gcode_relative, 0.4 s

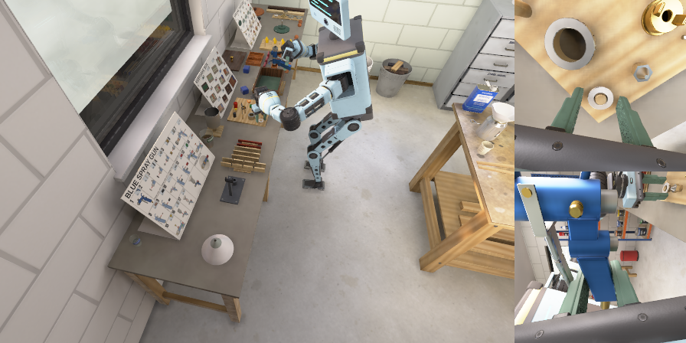R 359 -53 1046, -7 99 -8, 25 -6 -97, 28. L 470 245 833, 0 1 -100, -81 -59 0, 44. Base. Camera 255 1608 2079, 10 -60 -79, -98 -18 1

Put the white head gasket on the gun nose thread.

T1 G91 G1 X0.0 Y0.0 Z0.0 A0.0 B0.0 C0.0 S0.2
T2 G91 G1 X0.1 Y0.0 Z-0.9 A0.0 B0.0 C0.0 S38.2
